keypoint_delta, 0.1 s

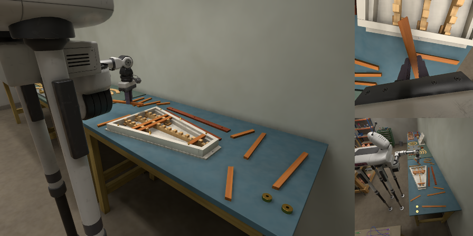R -281 365 1115, 0 100 1, -33 1 -94, 18. Base. Camera 468, 0 39 92, 100 1 0

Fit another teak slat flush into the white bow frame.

R508500480501500479501500520 B500500500
